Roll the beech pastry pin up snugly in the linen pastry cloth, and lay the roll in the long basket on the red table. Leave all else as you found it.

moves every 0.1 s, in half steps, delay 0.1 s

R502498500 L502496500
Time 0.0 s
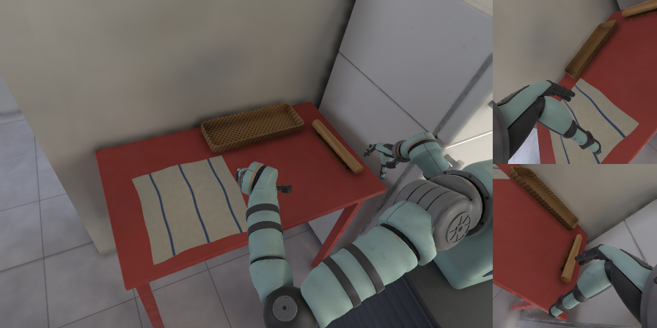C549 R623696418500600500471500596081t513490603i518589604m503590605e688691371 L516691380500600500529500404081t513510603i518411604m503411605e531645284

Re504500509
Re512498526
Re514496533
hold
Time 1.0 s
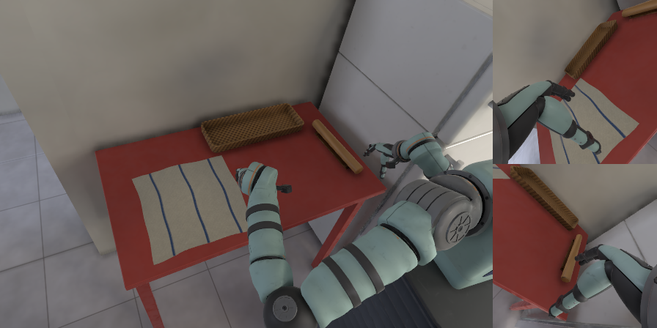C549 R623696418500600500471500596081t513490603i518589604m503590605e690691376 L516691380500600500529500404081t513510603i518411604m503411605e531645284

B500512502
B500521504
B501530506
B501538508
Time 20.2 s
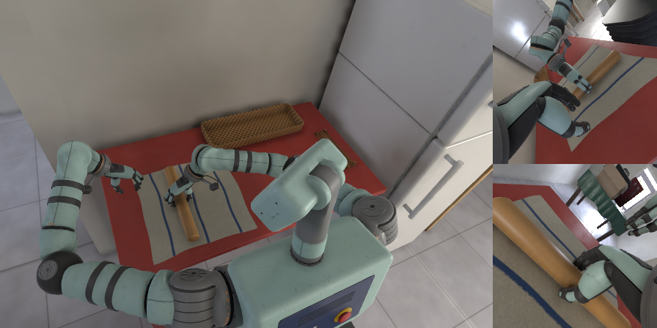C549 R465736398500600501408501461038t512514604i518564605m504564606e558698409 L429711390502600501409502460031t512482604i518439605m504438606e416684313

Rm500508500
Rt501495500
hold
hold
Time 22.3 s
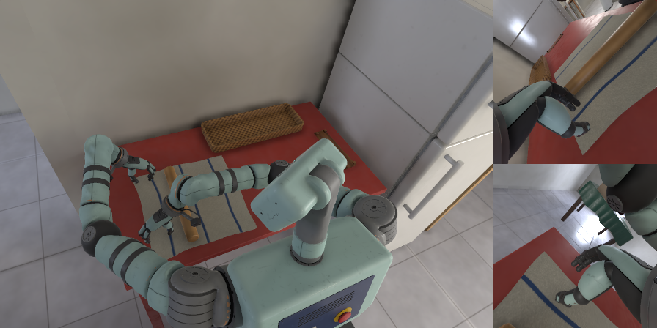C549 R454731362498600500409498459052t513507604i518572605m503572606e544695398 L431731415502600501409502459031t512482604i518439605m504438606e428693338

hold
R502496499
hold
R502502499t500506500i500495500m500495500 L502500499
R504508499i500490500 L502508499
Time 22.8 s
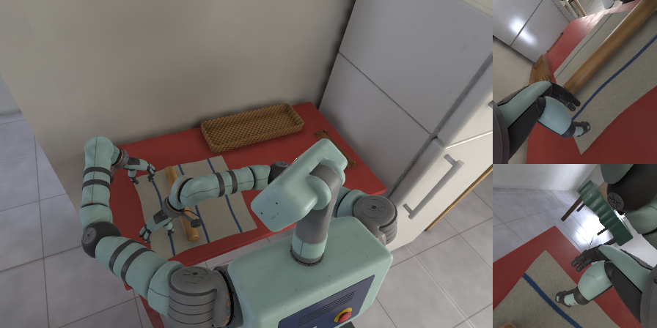C549 R454732362498600499409498460051t513508604i518571605m503571606e544695398 L431732415502600501409502459031t512482604i518439605m504438606e429694338

R504514499i500495500m500495500 L502514499500502500500
R502514499t500504500i500495500m500495500 L502514499
R502512499t500504500i500497500m500494500 L502512499
R502510499498500500500t500504500 L502510499
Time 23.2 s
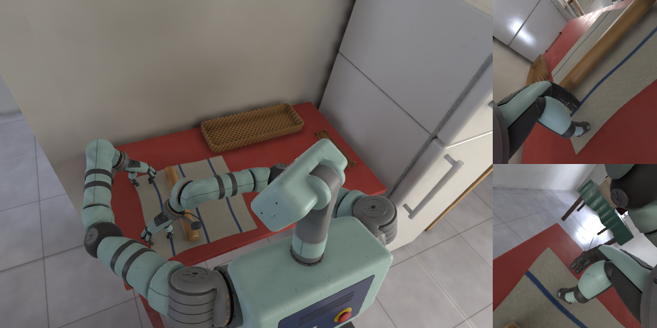C549 R454735362498600499409498460037t513514604i518563605m503564606e544697398 L431735415502600501408502460031t512482604i518439605m504438606e429695338

R502508499i500497500m500499500 L505506497
R504506499t500511499i500492499m500496499 L505504497
R504506499t500501500i500499500m500499500 L502504499
R502506499i500502500m501500500 L502504499
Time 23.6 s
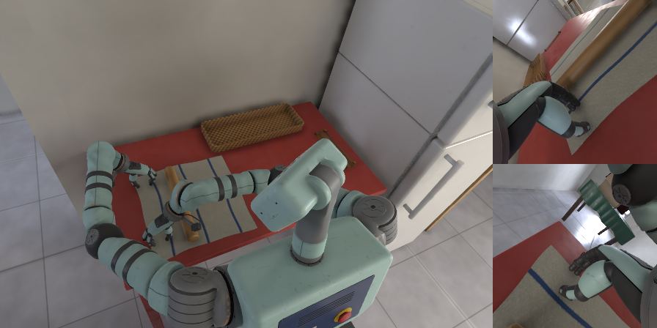C549 R454738362498600498409498460025t513521604i518557605m503560605e545699397 L431738415502600501409502460031t512482604i518439605m504438606e430696338

R502504499m500502500 L502504499
R502504499m500501500 L502506499
R502506500
R502506500t500496501 L502506499t501501501
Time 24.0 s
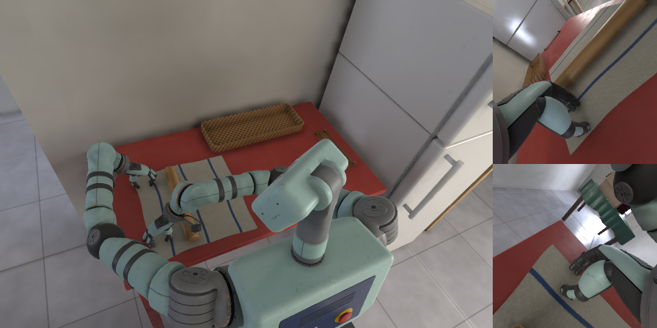C549 R454738362498600498409498460029t512519604i518561605m503561605e545699397 L432738415502600501409502460031t512483604i518439605m504438606e430697339

L502506499500500500500
Rt501495501
hold
R503506503t501502501i500495500m500495500 L502506499t501495500i500504500m500506499
R507504504t501503501 L504504501m500506500
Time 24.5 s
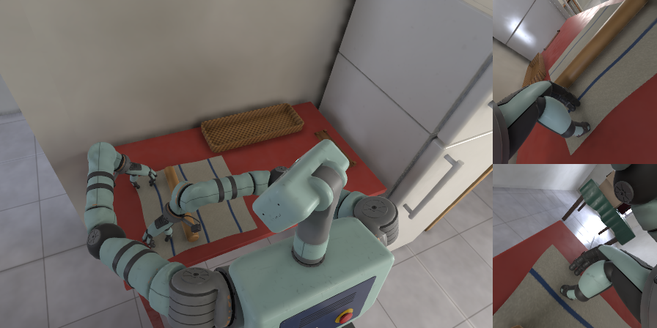C549 R454738362499600498409498460030t512519604i518561605m503561605e545699397 L432738415501600501409502460032t512483604i518439605m504438606e430697339

R509504504i500495500m500495500 L508502502i500504500
R510504502t500503500i500495500m500495500 L510502502t500494500i500504500m500505500
R510504502t500503500i500495500m500495500 L510504501i500504500m500505500
R509504504t500502500i500495500m500495500 L510504501t500495500i500504500m500505500
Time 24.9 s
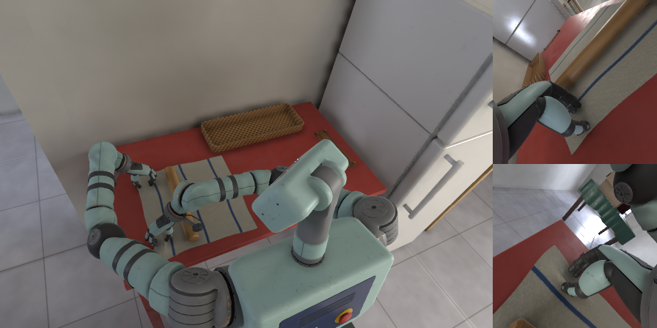C549 R456738362499600499409498460017t512525604i518555605m503555605e546699398 L433738415501600501409502460023t512480605i518444605m504446605e430697339

R509504504t500502501i500495500m500495500 L510504502t501494500i500504500m500505500
R509504504t500502501i500495500m500495500 L512504503t501493500i500504501m500505500
R509504504t500502501i500494500m500495500 L512504503t501493500i500504501m500505500
R509504504t500503500i500494500m500495500 L510504502t500492499i500505500m500505500
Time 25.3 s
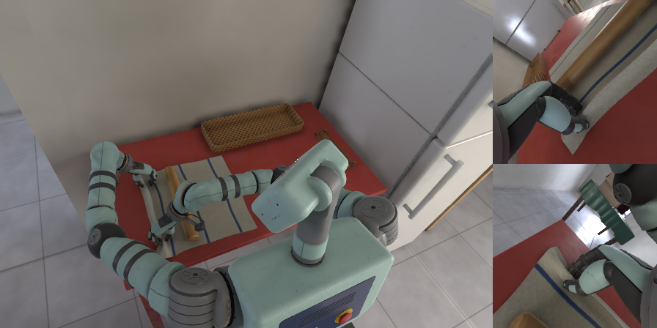C549 R457738363498600498409498460006t513530604i518549606m503549605e547699399 L434738416501600501409502460014t512477605i518449606m504452606e431697339

R509504504t500503500i500494500m500495500 L510504502t500492499i500507499m500506499
R511504505t500503500i500494499m500495500 L510504502t500492499i500507499m500506499
R511504505t500504500i500493498m500495500 L508504500i500506500m500505500
Rt500505500i500499499m500494500 L508504500t500495500i500505500m500504501
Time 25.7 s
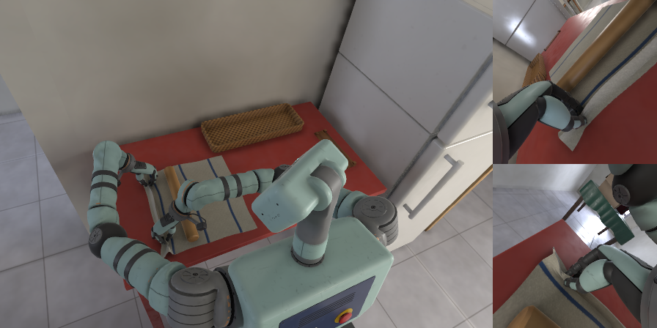C549 R458738363498600498409497460000t513532605i518544606m503544606e549700400 L435738417502600501408502460000t512470605i518456605m504458605e431697340

R506504501t501506498i499495498m500497498 Lt501494500i500505499m500504500
Rt502518493i498487495m501493496 Lt501497499i500502499m500501499
R507498504t504528486i497479491m501490494 L506498501t502484495i499509496m500506497
R513486505t504530484i497478489m501488494 L510486502t503473489i498516493m501509495
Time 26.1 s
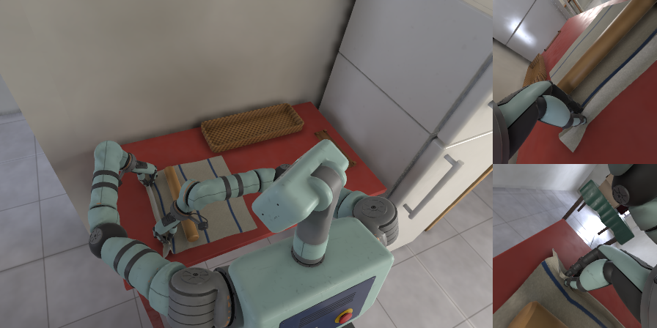C549 R459738364498600498409498460000t512533605i518543606m503543605e549700401 L436738417502600501409502460000t512470605i518459605m503460606e431697340

R517474506 L515474504t504467483i497520489m501511494
R521466505t505530484 L519466505t504467483
R522468504 L522466504
R519474505 L520472503
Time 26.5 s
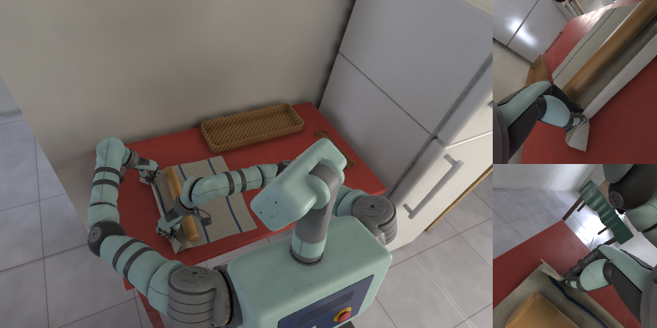C549 R462733366498600498408498460000t512534604i518541605m505543606e552697404 L439733418502600501409502460000t512468605i518460605m504463605e431695340

R514482503 L514482503
hold
hold
hold
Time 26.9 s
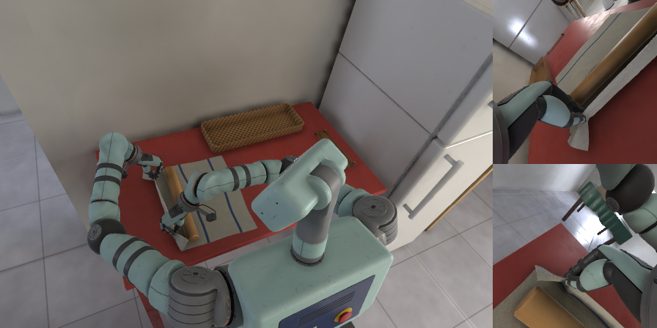C549 R464730366498600498409498460000t512534604i518541605m505543606e553696405 L441730419502600501409502460000t512468605i518460605m504463605e431695341

hold
R504496499
hold
hold
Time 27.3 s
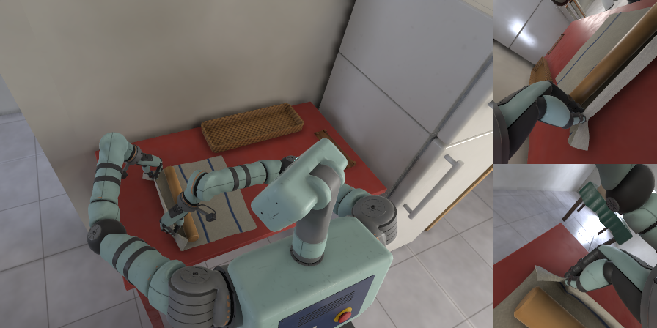C549 R464730366498600498409498460000t512534604i518541605m505543606e553696406 L441730419502600501409502460000t512468605i518460605m504463605e431695341

R502498499
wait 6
Re498476510
Re497448518
Re496438517
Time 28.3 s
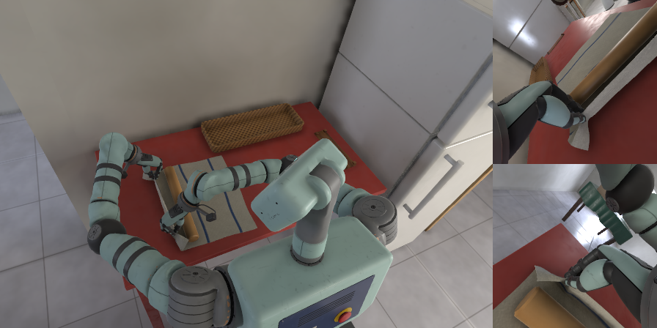C549 R464730366498600498409498460000t512534604i518541605m505543606e552690408 L441730419502600501409502460000t512468605i518460605m504463605e431695341

Re496452509
hold
hold
hold
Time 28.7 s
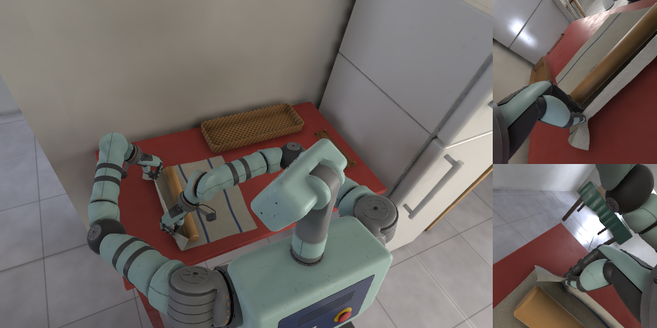C549 R464730366498600498409498460000t512534604i518541605m505543606e552684409 L441730419502600501409502460000t512468605i518460605m504463605e431695341

hold
hold
R525484508498500510500 L525484508495500511500
R547472518493500519500 L547472518490500524500
R564474525490500524500 L564470525488500530500
